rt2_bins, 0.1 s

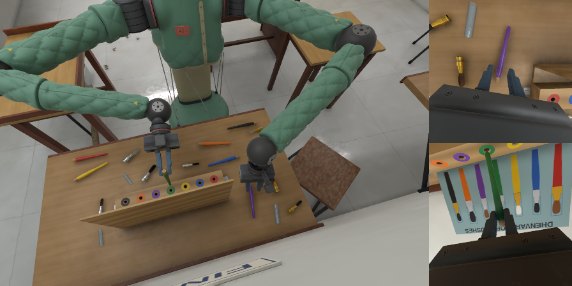R 781 -225 176, 95 -9 -28, 7 99 -7, 16. L 879 63 56, 27 -5 -96, -21 -98 0, 32. Base. Camera 1032 -122 807, -44 11 -89, 25 97 0

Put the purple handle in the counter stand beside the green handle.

0 132 126 128 132 129 118 255 128 128 128 128 128 128 182 128 128 128
